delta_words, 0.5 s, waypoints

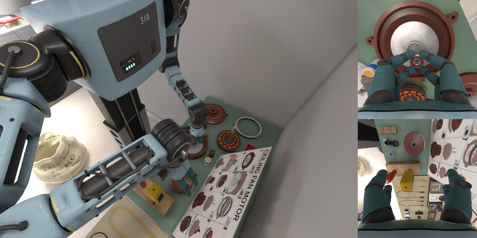R -23 512 171, -1 100 1, 80 1 -60, 112, tips 19 -66 131, 19 66 131, -19 66 131, -19 -66 131. L 72 747 438, 1 100 0, -16 0 99, 10, tips 19 12 131, 19 -14 130, -19 -12 131, -19 11 130. Base. Camera 1583, -2 79 61, 100 2 0

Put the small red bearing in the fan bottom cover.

R right 0 tipaway 0t500500500i500500500m500500500r500500500 L left 13 down 10 near 10 ccw 5 close 10t500497499i500504499m500504499r500496499 B500500500
